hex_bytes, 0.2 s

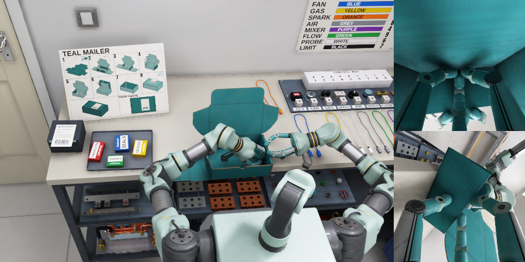R 330 1092 932, -94 32 -11, -31 -95 -5, 36, tips 0 -24 147, 20 17 147, -20 17 147. L 297 1137 932, 69 71 17, -47 25 85, 3, tips 0 12 147, 9 -7 146, -5 -3 144. Base. Camera 1977, 3 73 69, 100 -4 0

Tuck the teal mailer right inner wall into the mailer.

7E08D2790897802802EFA80087C8017AC84982286184381D83E82675F8008008009588008F47F78D878A7DF70E7777DE800800800
